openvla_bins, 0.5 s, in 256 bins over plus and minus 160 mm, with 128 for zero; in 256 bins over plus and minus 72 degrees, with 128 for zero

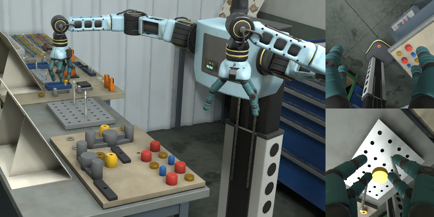R -423 -132 2262, -3 94 34, 42 -29 86, 39, tips 19 -27 131, 19 28 131, -19 22 135, -19 -21 135. L 187 -6 1475, -5 94 35, -97 -12 20, 112, tips 19 66 131, 19 -66 131, -19 -66 131, -19 66 131. Base. Camera 831, 5 -94 -35

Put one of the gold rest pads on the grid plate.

125 169 144 128 128 128 89 128 128 128 128 128 128 128 128 128 128 128 128 127 128 128 128 128 128 255 128 128 128 128 128 128 128 128 128 128 128 128 128 128 128
